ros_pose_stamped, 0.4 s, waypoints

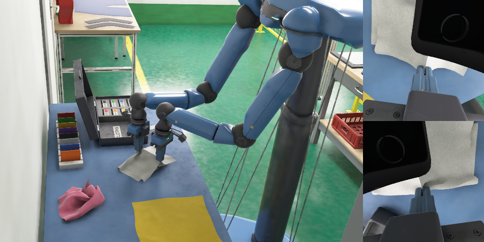R 543 -103 65, -3 3 -100, 73 68 0, 2. L 465 -20 65, 4 -3 -100, -73 -69 -1, 2. Base. Camera 792 1426 1102, -23 -83 -50, -97 23 8
right_pose: {position: {x: 0.5429, y: -0.1032, z: 0.0650}, orientation: {x: -0.398, y: -0.917, z: -0.008, w: 0.020}}
right_gripper: {position: 0.0019}
left_pose: {position: {x: 0.4648, y: -0.0195, z: 0.0648}, orientation: {x: 0.918, y: -0.396, z: 0.023, w: 0.006}}
left_gripper: {position: 0.0021}
base: {forward: 0.0000, left: 0.0000, turn_left: 0.000}

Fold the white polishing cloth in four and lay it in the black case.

right_pose: {position: {x: 0.5432, y: -0.1032, z: 0.0663}, orientation: {x: -0.398, y: -0.917, z: -0.008, w: 0.020}}
right_gripper: {position: 0.0035}
left_pose: {position: {x: 0.4644, y: -0.0196, z: 0.0665}, orientation: {x: 0.918, y: -0.396, z: 0.022, w: 0.007}}
left_gripper: {position: 0.0421}
base: {forward: 0.0000, left: -0.0001, turn_left: 0.000}
